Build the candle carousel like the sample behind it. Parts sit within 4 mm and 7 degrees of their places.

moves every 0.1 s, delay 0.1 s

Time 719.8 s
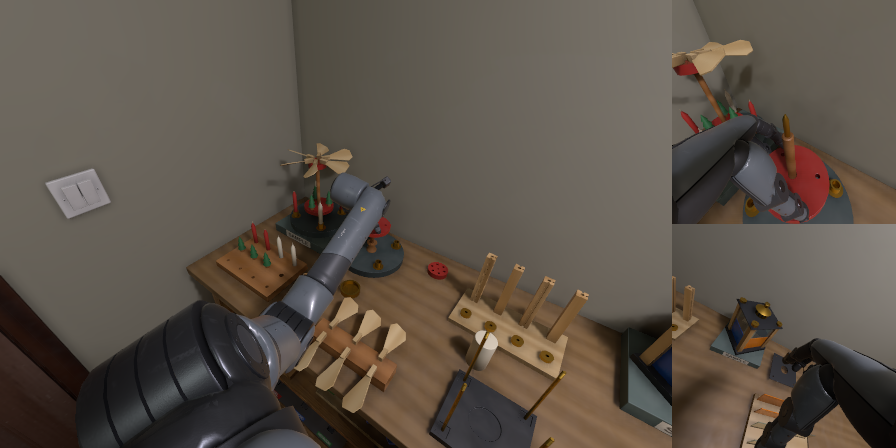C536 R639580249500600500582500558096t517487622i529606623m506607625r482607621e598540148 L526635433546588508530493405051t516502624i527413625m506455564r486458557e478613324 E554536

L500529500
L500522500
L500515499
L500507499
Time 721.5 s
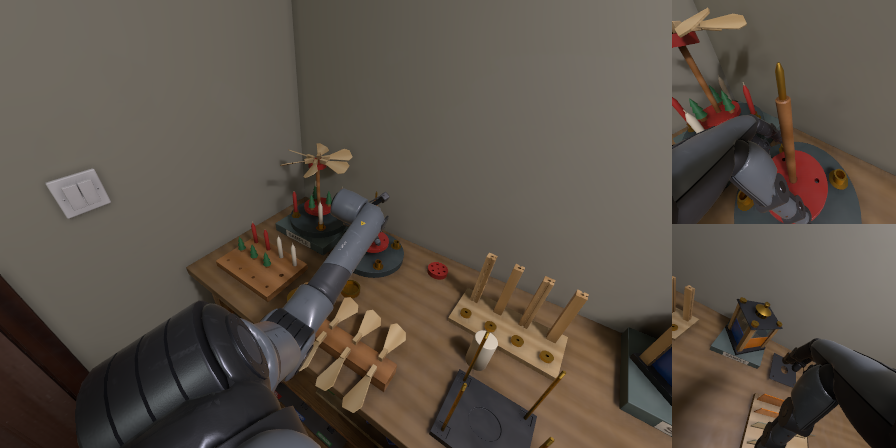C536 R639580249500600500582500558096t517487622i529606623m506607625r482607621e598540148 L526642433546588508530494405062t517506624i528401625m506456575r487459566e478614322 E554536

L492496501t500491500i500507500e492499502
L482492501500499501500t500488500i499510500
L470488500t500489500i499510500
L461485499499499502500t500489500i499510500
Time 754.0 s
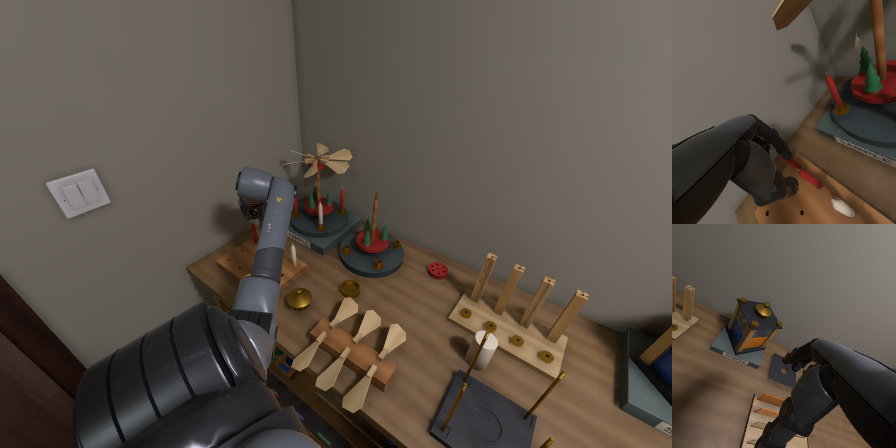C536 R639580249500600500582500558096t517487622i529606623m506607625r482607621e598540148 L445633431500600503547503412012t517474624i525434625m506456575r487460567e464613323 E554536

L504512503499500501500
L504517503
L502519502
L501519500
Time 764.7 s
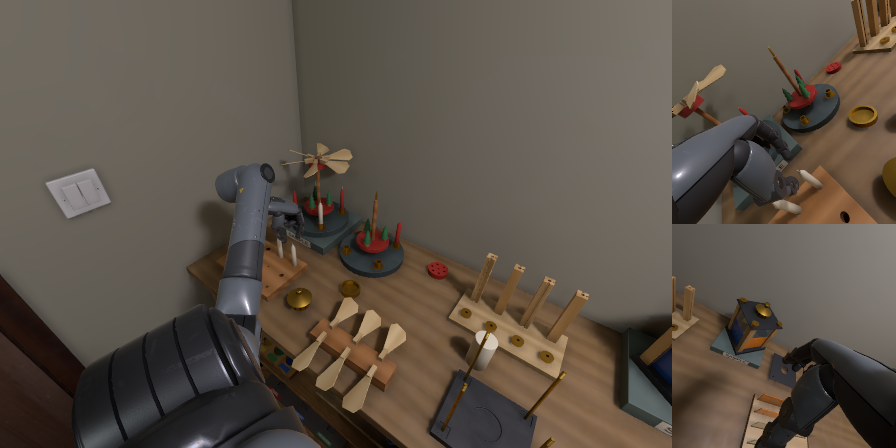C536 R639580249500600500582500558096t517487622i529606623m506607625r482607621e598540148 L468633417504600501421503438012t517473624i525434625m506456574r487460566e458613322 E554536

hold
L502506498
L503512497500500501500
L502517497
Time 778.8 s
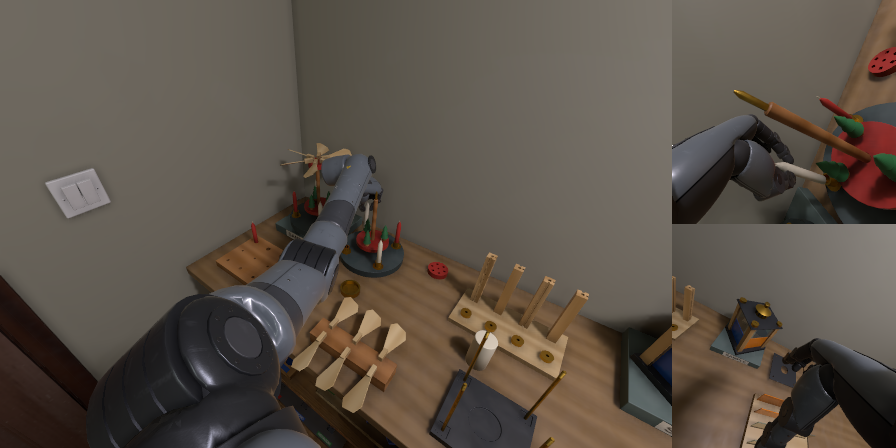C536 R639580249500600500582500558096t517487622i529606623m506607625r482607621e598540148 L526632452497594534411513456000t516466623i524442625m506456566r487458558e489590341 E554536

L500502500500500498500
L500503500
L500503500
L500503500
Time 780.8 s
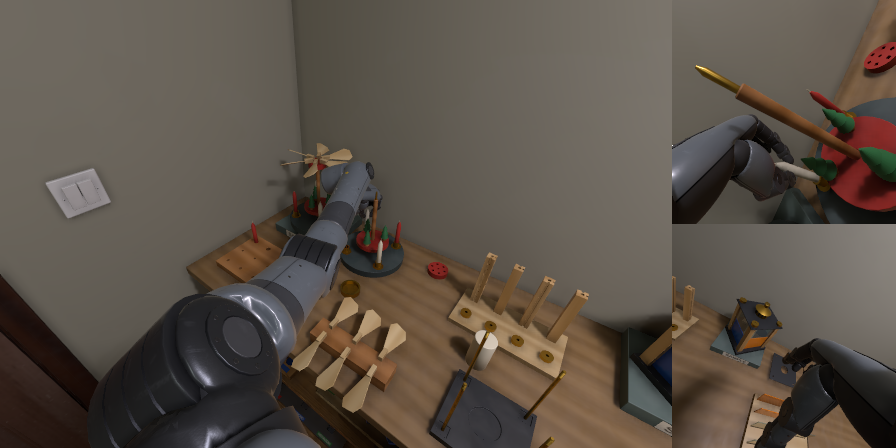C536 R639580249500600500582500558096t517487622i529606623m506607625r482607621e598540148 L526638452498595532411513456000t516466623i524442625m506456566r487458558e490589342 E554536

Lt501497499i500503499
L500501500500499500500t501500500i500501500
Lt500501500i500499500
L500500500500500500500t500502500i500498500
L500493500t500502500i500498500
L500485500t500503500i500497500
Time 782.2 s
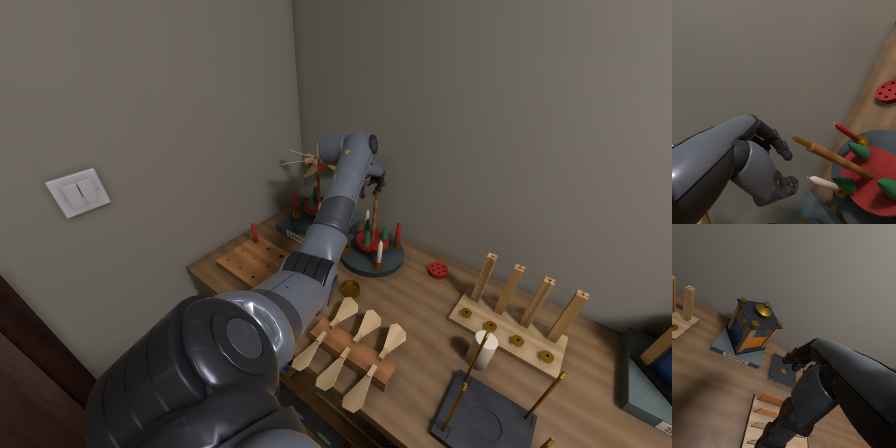C536 R639580249500600500582500558096t517487622i529606623m506607625r482607621e598540148 L524609443498595530415514449011t517473623i525434625m506457574r487460566e488596337 E554536

L468467480495491498500
L458475481496491498500
L452484483496491498500
L449490485495492498500
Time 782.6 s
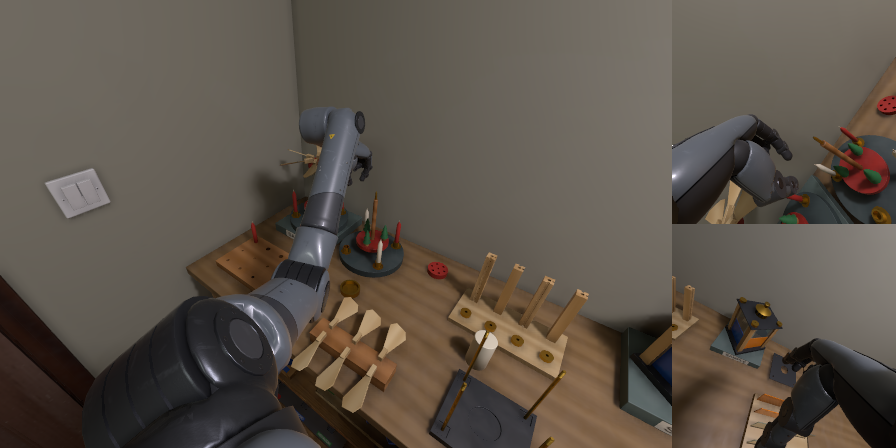C536 R639580249500600500582500558096t517487622i529606623m506607625r482607621e598540148 L509596434497597524423513437011t517473623i525434625m506457575r487460567e483600336 E554536

L448495486495492498500e486505497
L447499487496491498500e486505497
L447502489496491499500e484505497
L447504491496491499500
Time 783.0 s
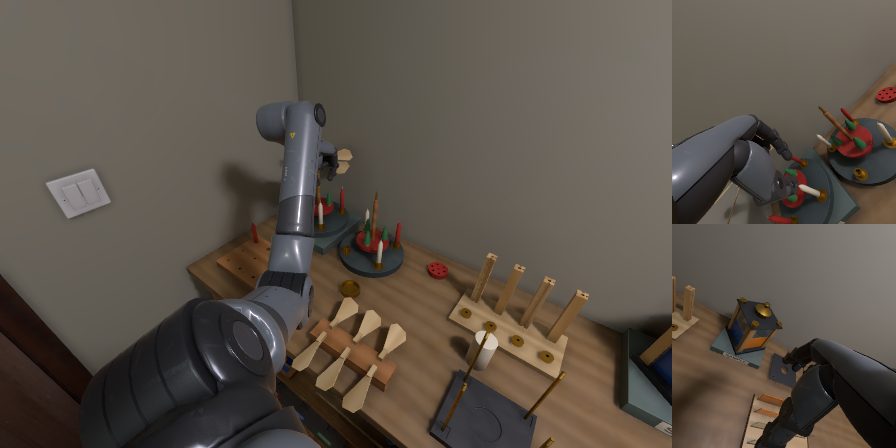C536 R639580249500600500582500558096t517487622i529606623m506607625r482607621e598540148 L486595428498598518432512427011t517473623i525434625m506457575r487460567e476602334 E554536

L447508493496491498500
L448512496496491498500
L450517500496492498500
L452523505496492498500
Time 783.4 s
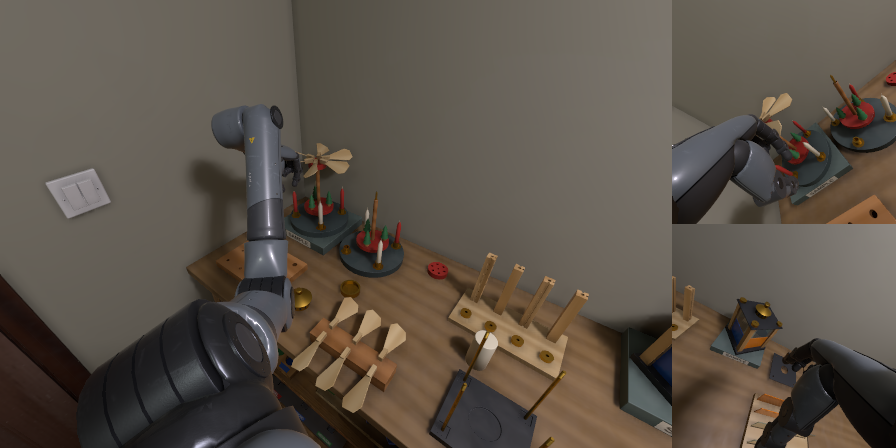C536 R639580249500600500582500558096t517487622i529606623m506607625r482607621e598540148 L463599426499599512443509418011t517473623i525434625m506457575r487460567e468603334 E554536

L456528510496491498500
L461533514496491499500
L467537519497491499500
L471540522497492499500
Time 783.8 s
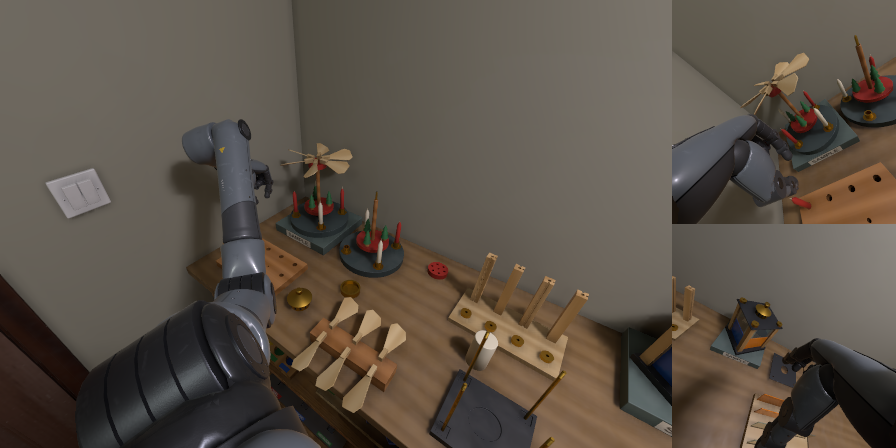C536 R639580249500600500582499558096t517487622i529606623m506607625r482607621e598540148 L445612430501600506454505411011t517473623i525434625m506457575r487460567e461601334 E554536

L476540523498493499500
L481539523499495499500
L487532519500497500500
L491521514
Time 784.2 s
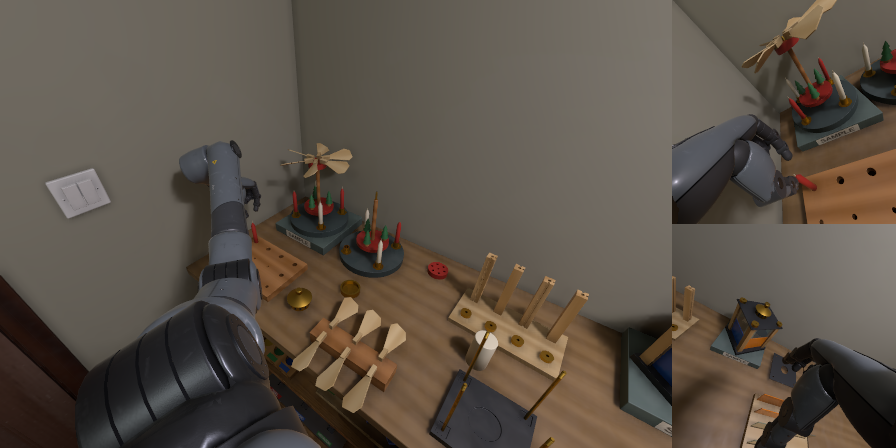C536 R639580249500600500582500558096t517487622i529606623m506607625r482607621e598540148 L435629439503600502462503407011t517473623i525434625m506457575r487460567e456594338 E554536

L496510508
hold
L501500500
hold
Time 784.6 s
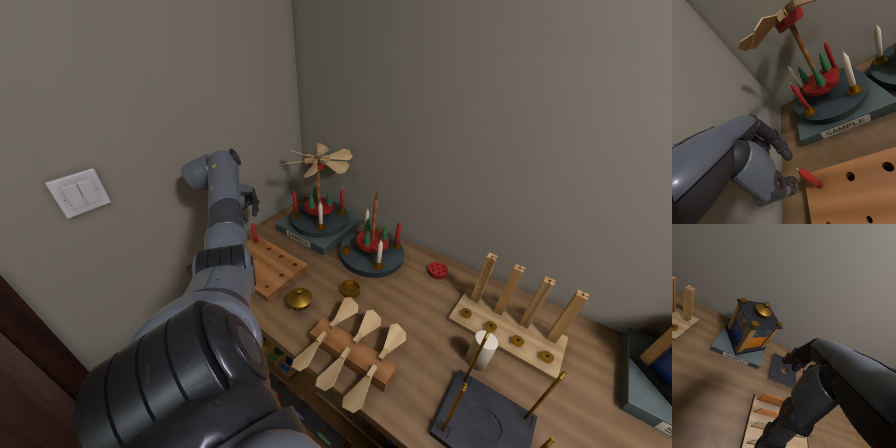C536 R639580249500600500582500558096t517487622i529606623m506607625r482607621e598540148 L434633442502600502463503407011t517473623i525434625m506457575r487460567e455591339 E554536

L500501500
L502505499
L505511498499500500500
L504517499
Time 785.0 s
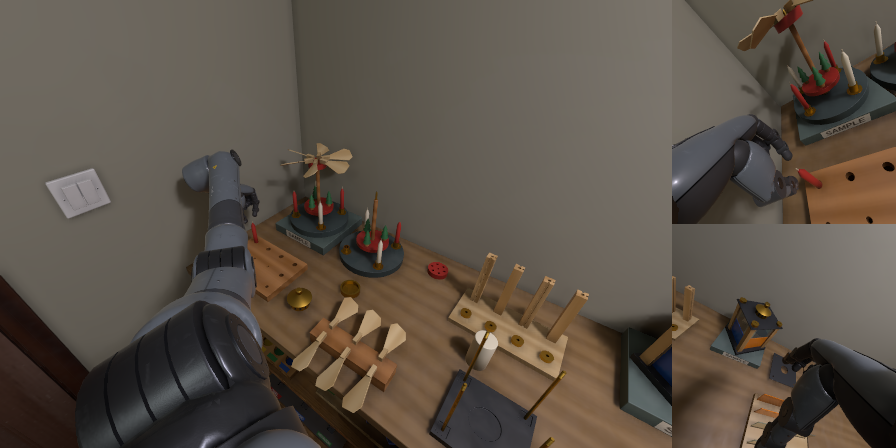C536 R639580249500600500582500558096t517487622i529606623m506607625r482607621e598540148 L434635442502600503463503407011t517473623i525434625m506457575r487460567e456593338 E554536

L503519500499501501500
L501517500
L500514500
L499508499
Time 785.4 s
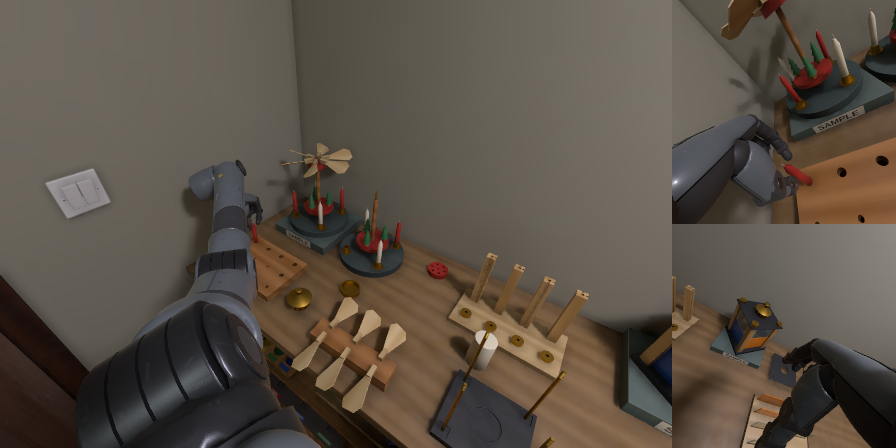C536 R639580249500600500582500558096t517487622i529606623m506607625r482607621e598540148 L435642442501600501462502407011t517473623i525434625m506457575r487460567e456593338 E554536

hold
hold
hold
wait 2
L500499501
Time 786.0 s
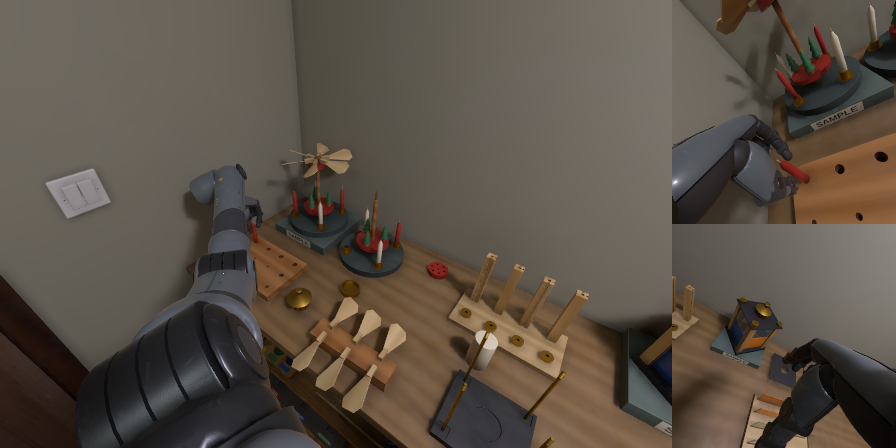C536 R639580249500600500582500558096t517487622i529606623m506607625r482607621e598540148 L435643441501600501462502407011t517473623i525434625m506457575r487460567e456593338 E554536

hold
hold
hold
Lt500496500i500505500
hold
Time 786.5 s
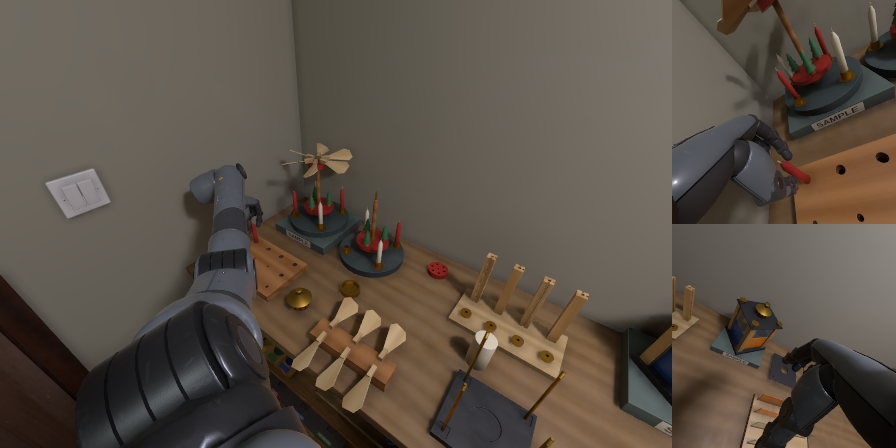C536 R639580249500600500582500558096t517487622i529606623m506607625r482607621e598540148 L435643442501600501462502407010t517472623i525435625m506457575r487460567e456592338 E554536

Li500506500
Lt500496500i500506500
Li500506500
Lt500497500i500506499
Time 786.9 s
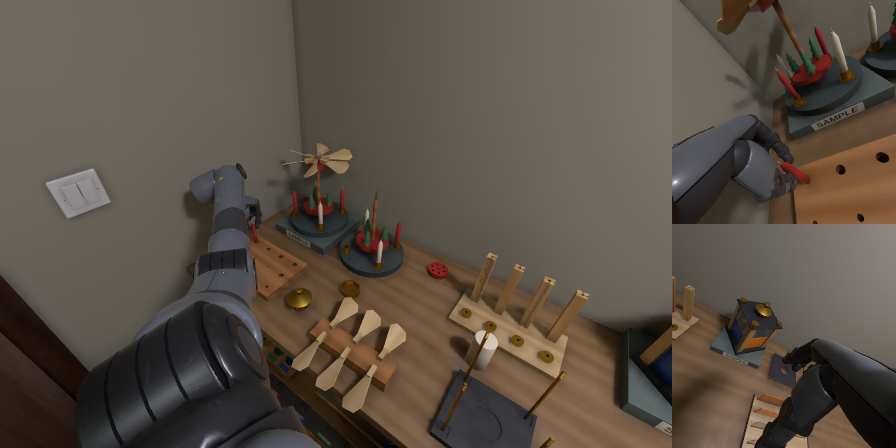C536 R639580249500600500582500558096t517487622i529606623m506607625r482607621e598540148 L435643442501600501462502407002t517468623i524442625m506457575r487460567e456592338 E554536

Lt500499500i500503499
Lt501495498i500506497m500500498r500500498
L500497500t501493498m500500497r500500497
L500490500t501492498i499507498
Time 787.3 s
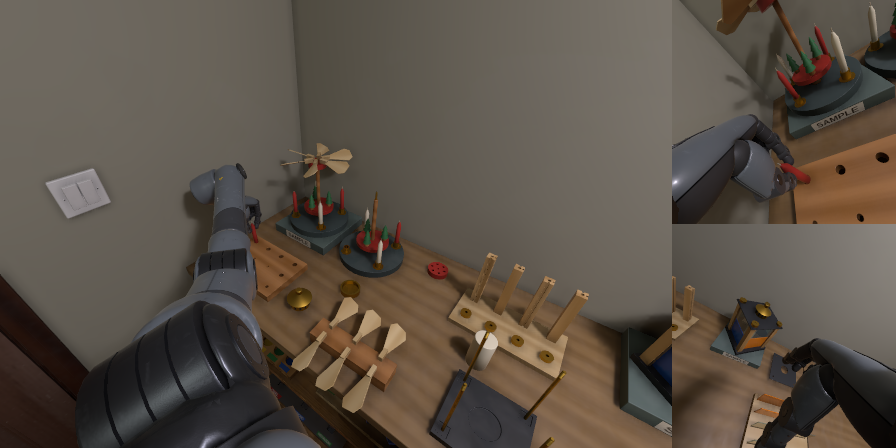C536 R639580249500600500582500558096t517487622i529606623m506607625r482607621e598540148 L435643442501600501462502407001t517468623i524444624m506457573r487459565e456592338 E554536

L503484499m500500497r500500497
L507482498t501494499m500500497r500500497
L518485496500497500500m500500497
L531488494500493499500m500500497r500500497e524523490
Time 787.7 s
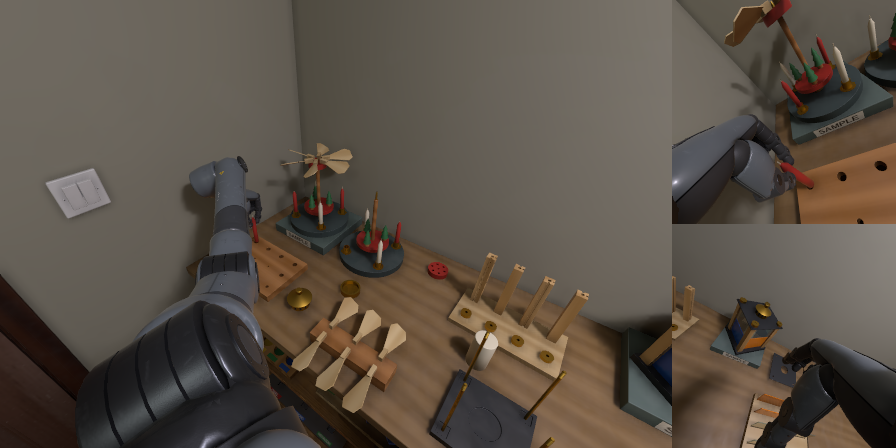C536 R639580249500600500582499558096t517487622i529606623m506607625r482607621e598540148 L439636441501600502464502407001t516467623i524444625m506457569r487459561e458596337 E554536

L540491491500488499500
L543493489500485500500t502493498m500500497r500499498
L545495489500483500500
L544496489500482500500
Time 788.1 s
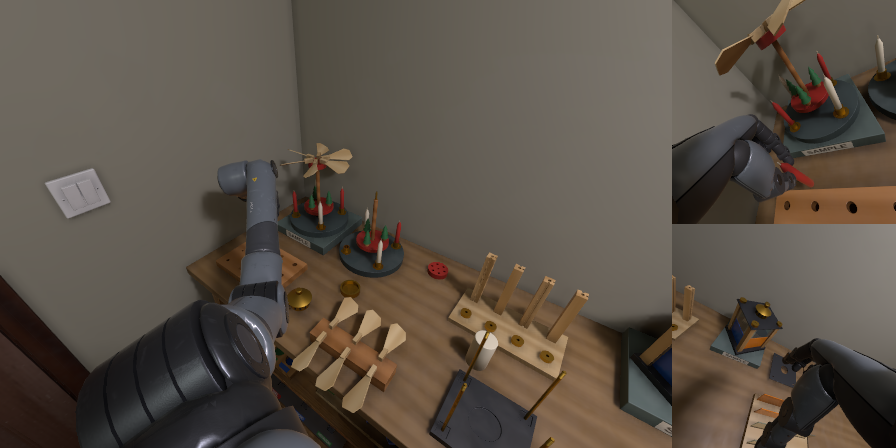C536 R639580249500600500582500558096t517487622i529606623m506607625r482607621e598540148 L457633437501600502485502401001t516467623i524444625m506456566r487459559e472607330 E554536

L543496489500483499500
L543497489499483499500t502494499m500499499r500499499
L544497489499482500500
L544496488500482500500
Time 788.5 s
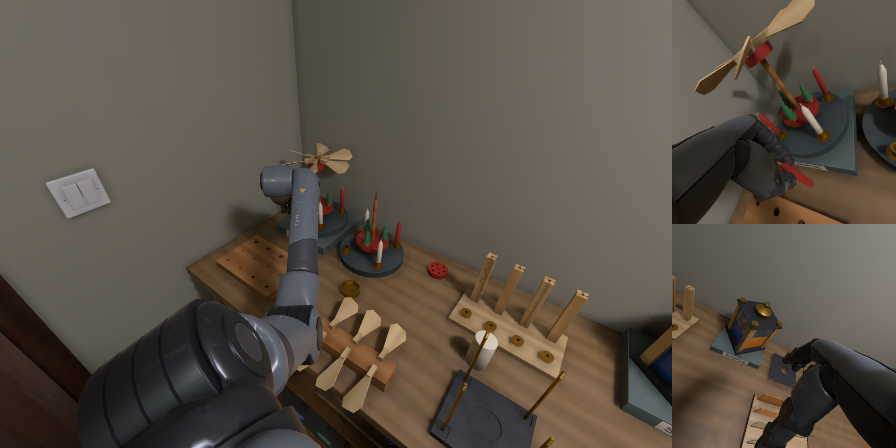C536 R639580249500600500582500558096t517487622i529606623m506607625r482607621e598540148 L476631432501600502512502401001t516467624i524444625m506456565r487458558e486612323 E554536

L544496489500483500500
L544497490499483500500
L543499493499483500500
L543501496500485500500
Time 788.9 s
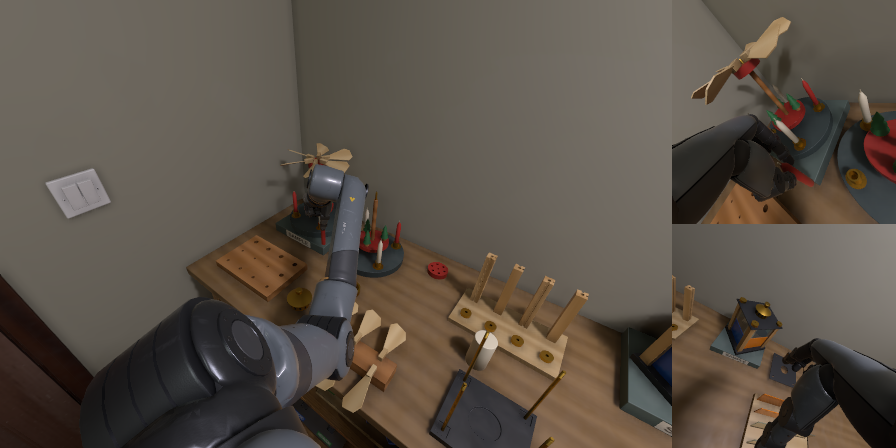C536 R639580249500600500582500558096t517487622i529606623m506607625r482607621e598540148 L495630427500600502537502407001t516467624i524444625m506456565r487458558e498611320 E554536

L537503500500489500500
L528505503500494500500
L516504504
L506503503
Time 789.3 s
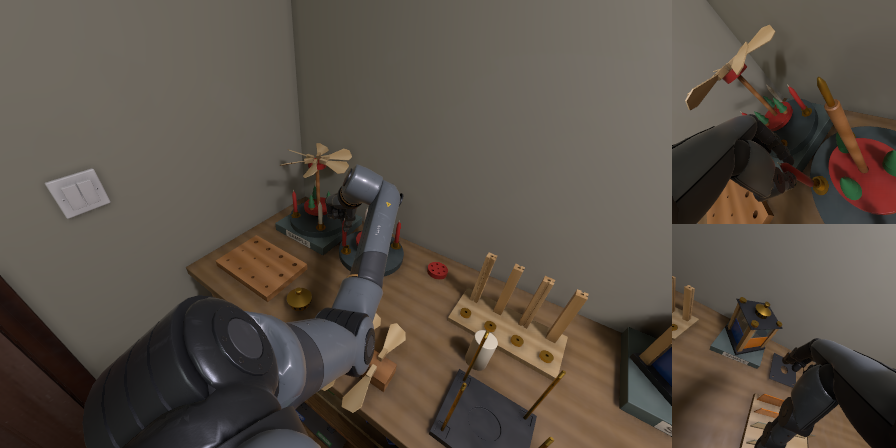C536 R639580249500600500582500558096t517487622i529606623m506607625r482607621e598540148 L507631428499600503547503412001t516467624i524444625m506456565r487458558e503608320 E554536

L500500501500500499500
hold
L500500499
hold
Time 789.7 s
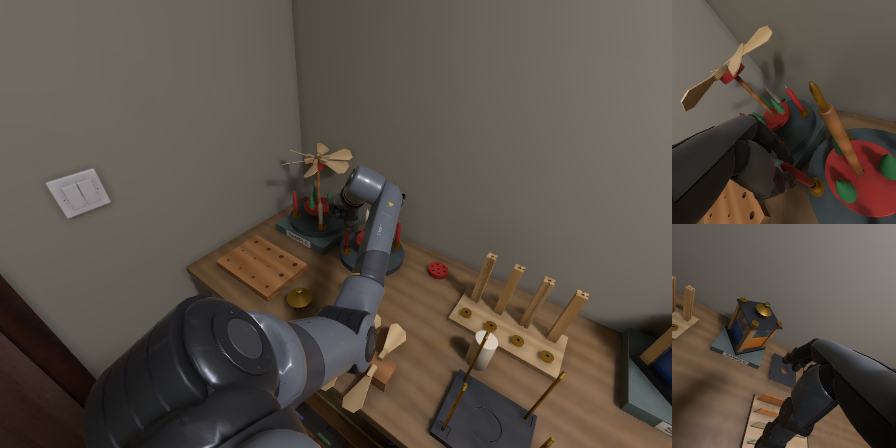C536 R639580249500600500582500558096t517487622i529606623m506607625r482607621e598540148 L508631428500600503547503412001t516467624i524444625m506456565r487458558e504608320 E554536

hold
L500501500
Lt503493498
hold
hold
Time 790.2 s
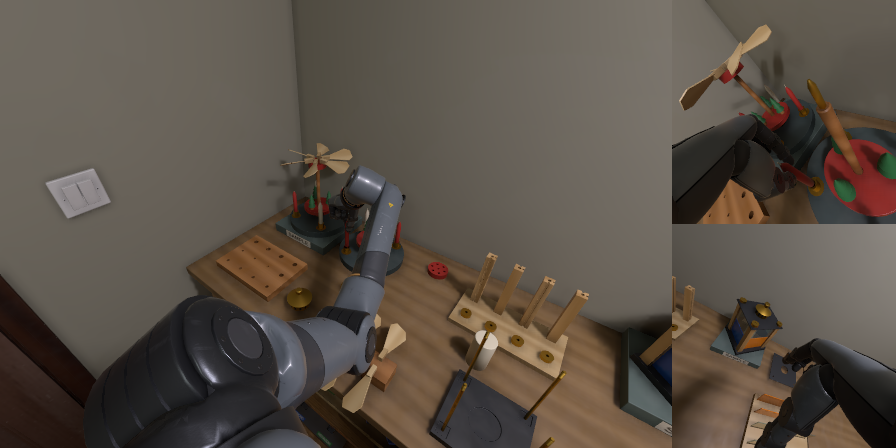C536 R639580249500600500582500558096t517487622i529606623m506607625r482607621e598540148 L508632428500600503547503412001t517467624i524444625m506456565r487458558e504608320 E554536

L500501500499500501500
L501502501498500501500
L501502502
L500503501
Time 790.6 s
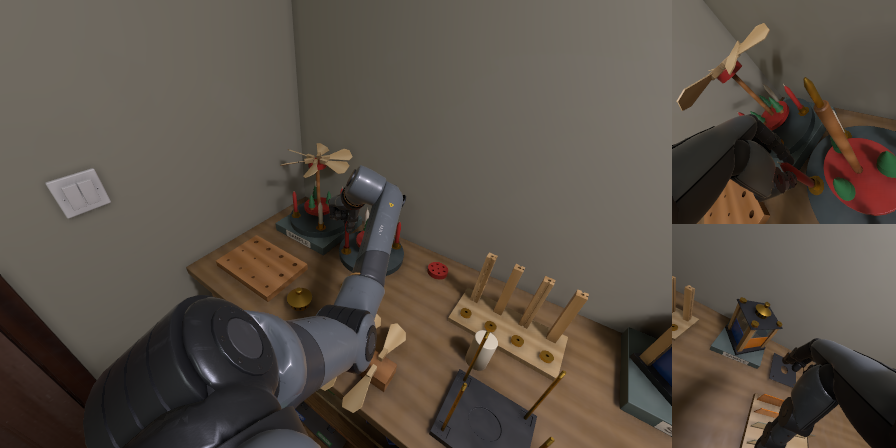C536 R639580249500600500582500558096t517487622i529606623m506607625r482607621e598540148 L509632428499600501547501412001t517467623i524443625m506456565r487458558e504607321 E554536

L500504500
L500505499
hold
hold
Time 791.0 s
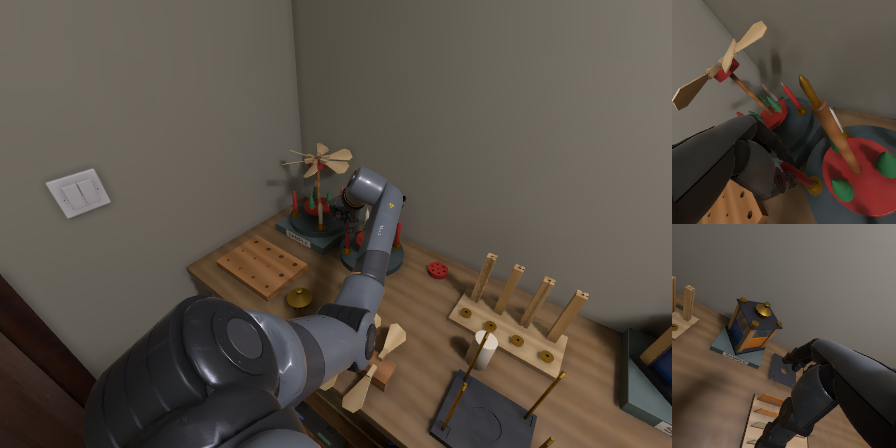C536 R639580249500600500582499558096t517487622i529606623m506607625r482607621e598540148 L509633429499600501547502412001t517467623i524443625m506456565r487458558e504607321 E554536

hold
L500499500
L500495500
L500495500
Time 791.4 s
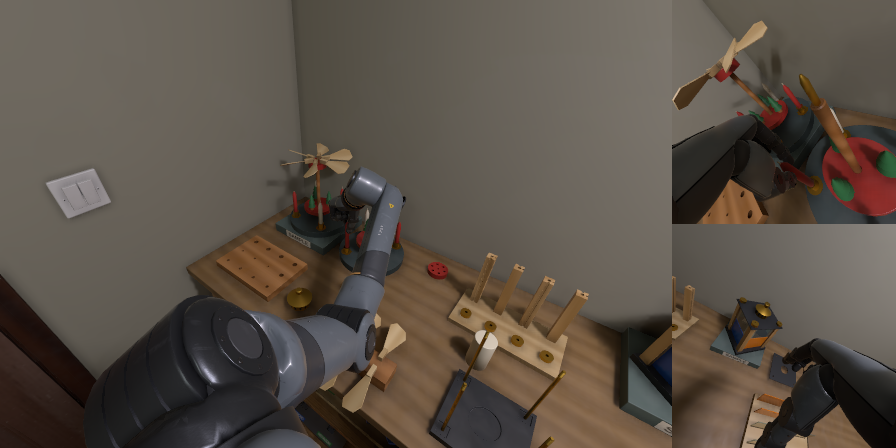C536 R639580249500600500582500558096t517487622i529606623m506607625r482607621e598540148 L509633428499600501547501412001t517467623i524443625m506456565r487458558e504607321 E554536

hold
hold
L500499500
hold
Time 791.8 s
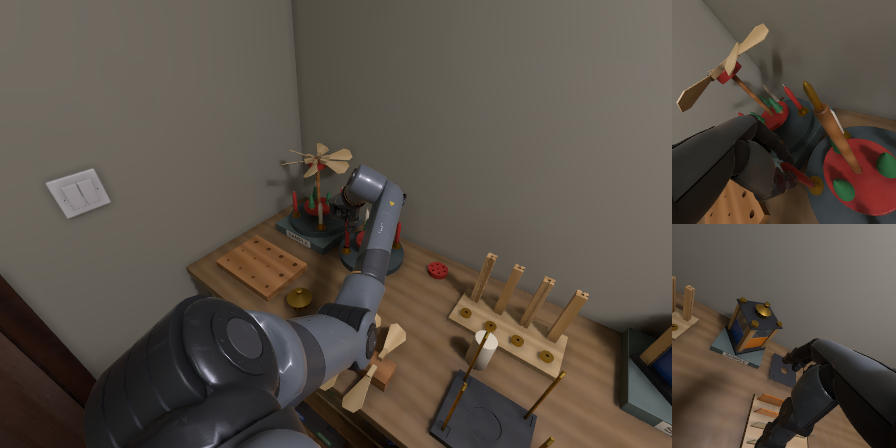C536 R639580249500600500582500558096t517487622i529606623m506607625r482607621e598540148 L509632428499600501547501412001t517467623i524443625m506456565r487458558e504607321 E554536

hold
L499499501
hold
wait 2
L500501500502500500500
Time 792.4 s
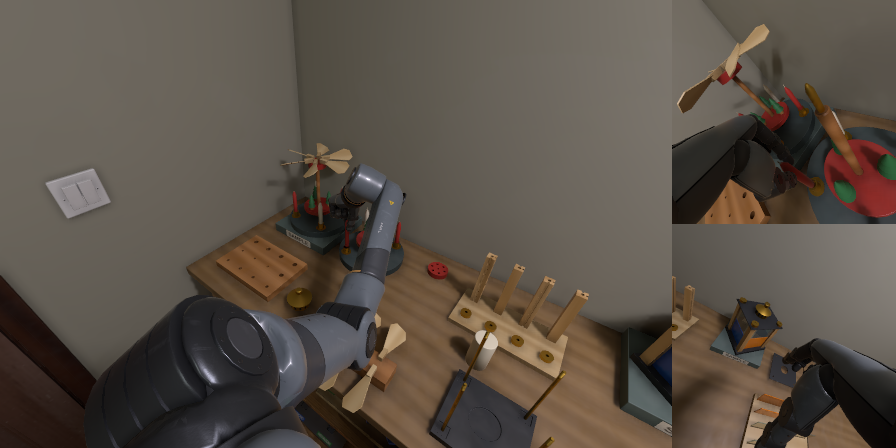C536 R639580249500600500582500558096t517487622i529606623m506607625r482607621e598540148 L508632429499600501547501412001t517467623i524443625m506456565r487458558e504607322 E554536

L500502499503500501500
L500503499
L500503500t501494498
L500504500
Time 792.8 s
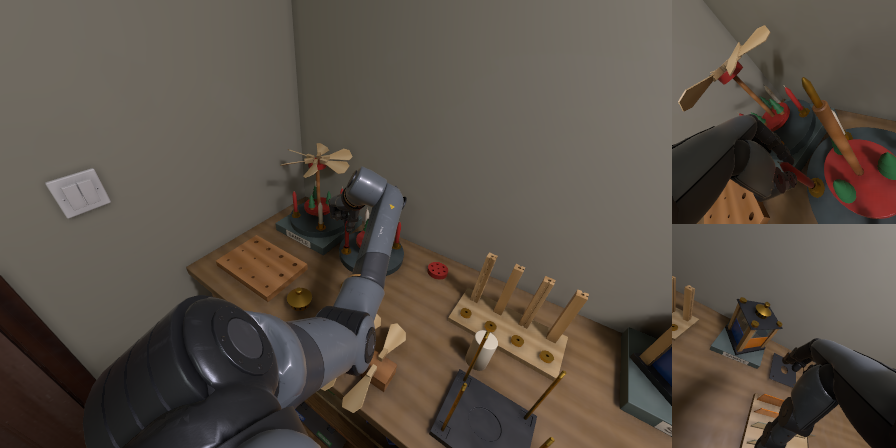C536 R639580249500600500582500558096t517487622i529606623m506607625r482607621e598540148 L508633429498600504547504412001t517467623i524443625m506456565r487458558e503608320 E554536

L500504500
L500503500
hold
hold
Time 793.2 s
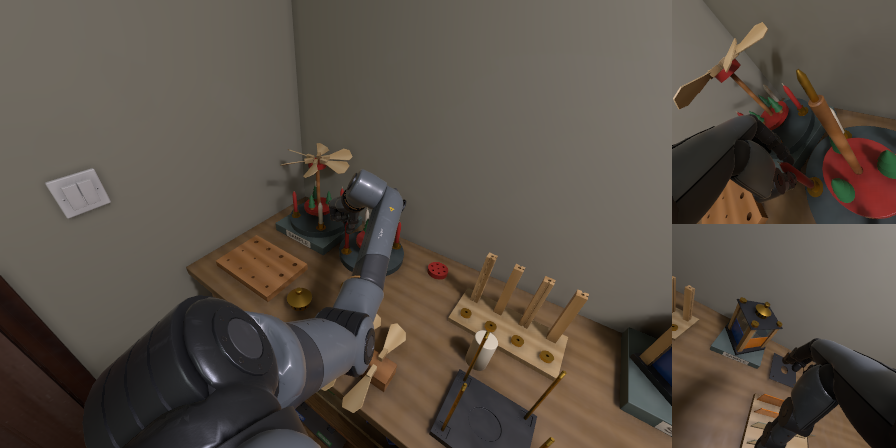C536 R639580249500600500582500558096t517487622i529606623m506607625r482607621e598540148 L508634429498600504547504412001t517467623i524443625m506456565r487458558e503608320 E554536

hold
L500503500501500500500
L500507500
L499509499
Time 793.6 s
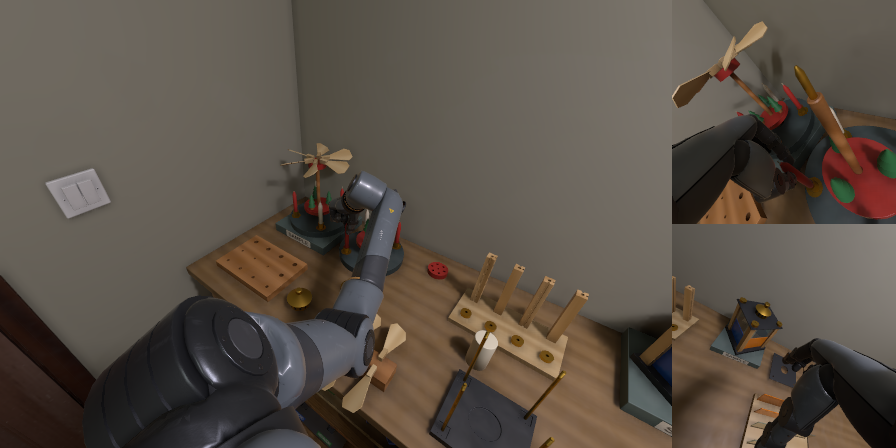C536 R639580249500600500582500558096t517487622i529606623m506607625r482607621e598540148 L508636429498600504547505412001t517467623i524443625m506456565r487458558e503609319 E554536

L499508500
L500504500500500499500
hold
L500500500
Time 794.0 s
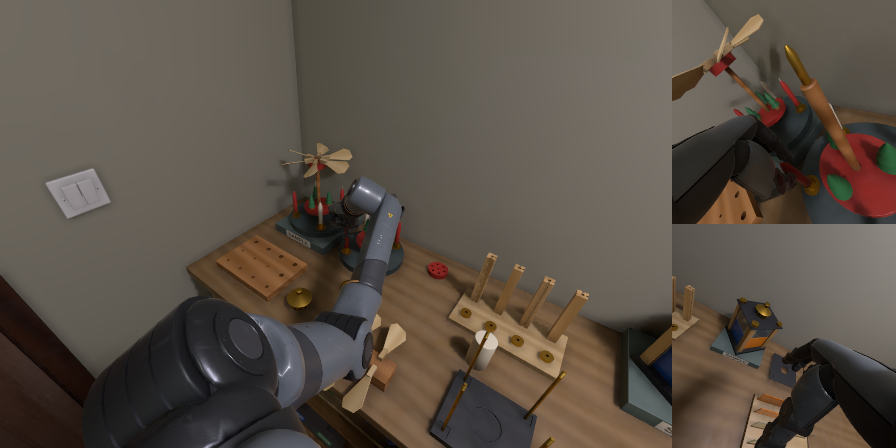C536 R639580249500600500582500558096t517487622i529606623m506607625r482607621e598540148 L508638428499600504547504412001t517467623i524443625m506456565r487458558e502610319 E554536

hold
Lt501495499i500505498
Lt500498500i500502500
L500500500500499500500t500501500i500499500
Lt500501500i500499500
L500499500500500500500t500502500i500498500
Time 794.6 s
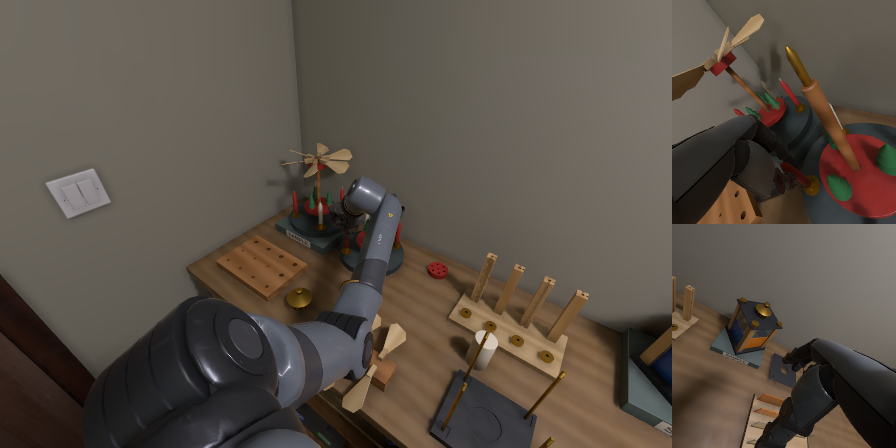C536 R639580249500600500582500558096t517487622i529606623m506607625r482607621e598540148 L508638429499600504548504412003t516469623i524442625m506456565r487458558e503609319 E554536

L499492500t500503500i500497500
L500485500t501506500i501493500m500500502r500501501
L501482498t500511500i501488499m500501505r500501504
L503483494500501500500t500515500i501484499m500500506r500501505
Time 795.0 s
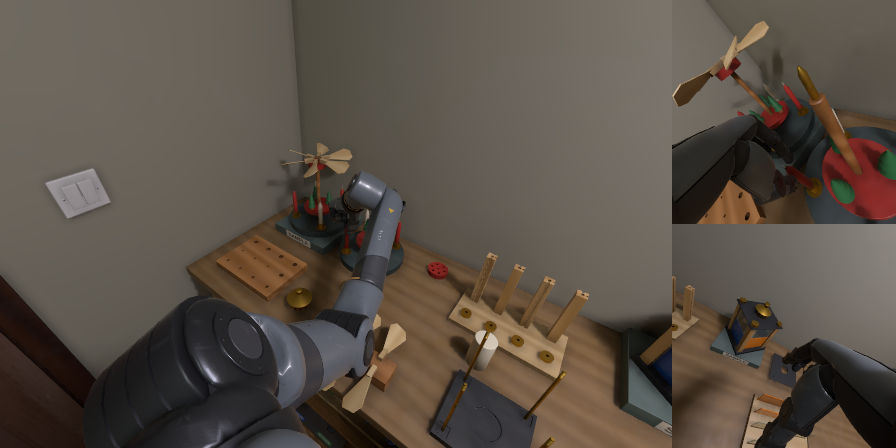C536 R639580249500600500582500558096t517487622i529606623m506607625r482607621e598540148 L508633428499600504547505412012t517474623i525436625m506456567r487458559e503609320 E554536

L511485484500503500500t500518500i502482500m500500506r500501506
L520488474500506501500t501519500i502482500m500500505r500501505
L526490468500512501500t500514500i501486500e504513478
L529492468499516500500t500506500m500500502e492516482
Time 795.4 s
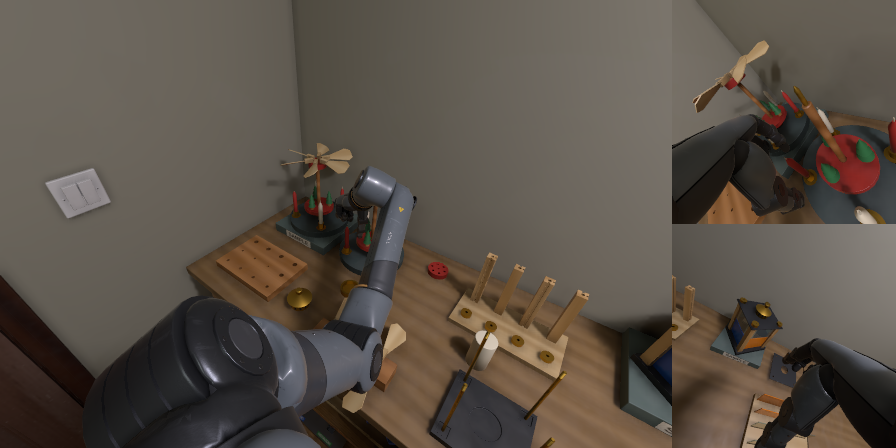C536 R639580249500600500582500558096t517487622i529606623m506607625r482607621e598540148 L516627418499600505538505408044t517495624i527414625m506456574r487460566e506612313 E554536

L534497473499518500500m500500501e482515490
L538505481499519500500e477511498
L541512489498519500500e476506506
L542517495498519500500e483502509
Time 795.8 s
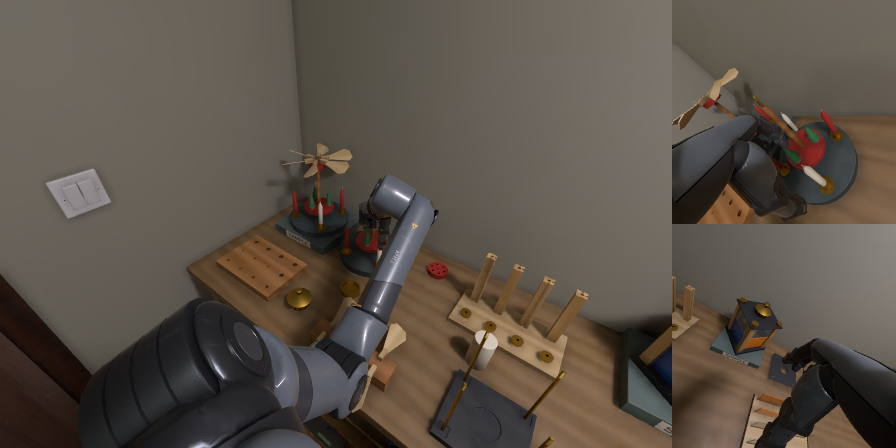C536 R639580249500600500582499558096t517487622i529606623m506607625r482607621e598540148 L532628410499600504512504401047t517497624i527411625m506456575r487460566e497617311 E554536

L541520500499519500500e495498507
L540520503499519499500
L540521505499519499500
L539522506500519500500
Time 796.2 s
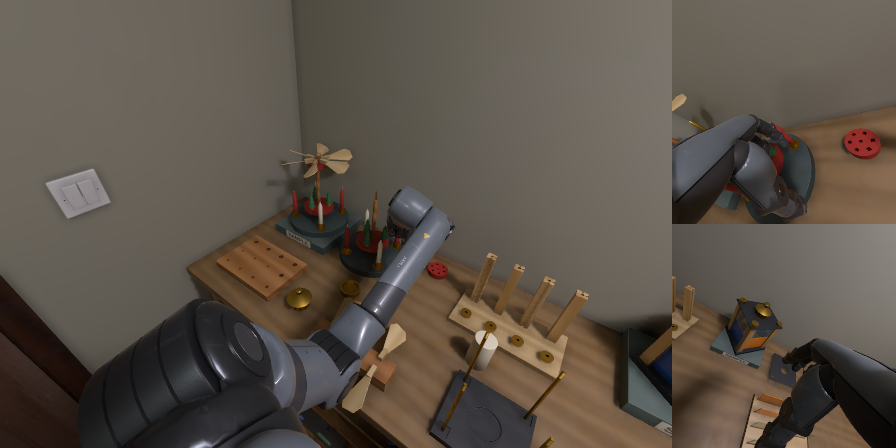C536 R639580249500600500582499558096t517487622i529606623m506607625r482607621e598540148 L550637410500600502483502401047t517497624i527411625m506456575r487460566e497615314 E554536

L538523506500519500500
L537524506499518499500
L537526505499517499500
L535526504500514499500
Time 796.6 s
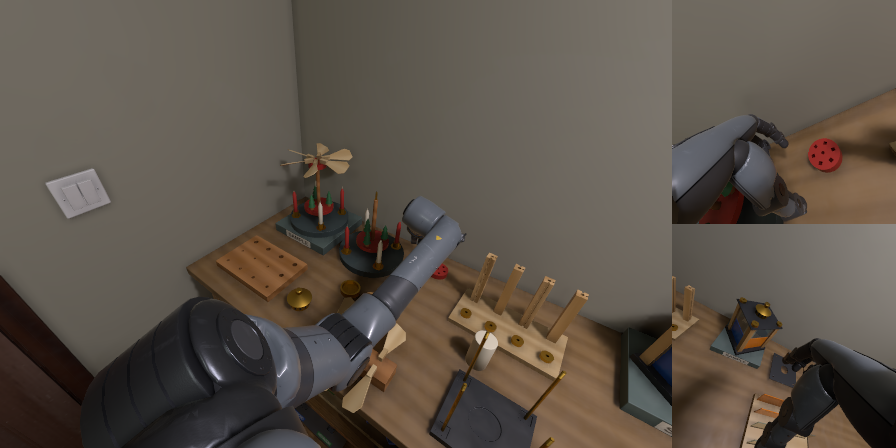C536 R639580249500600500582499558096t517487622i529606623m506607625r482607621e598540148 L566647412500600501457501410047t517497624i527411625m506456575r487460566e503610319 E554536

L527523502501509499500
L519518500501504499500
L509510500500502499500
L502503500
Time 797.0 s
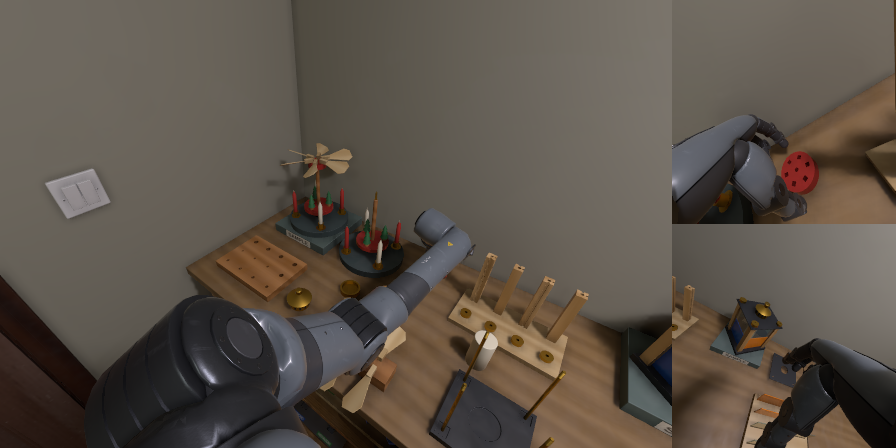C536 R639580249500600500582500558096t517487622i529606623m506607625r482607621e598540148 L575655412501600501449501414047t517496624i527411625m506456575r487460566e507605321 E554536

hold
hold
L500505501500500501500
L500510501
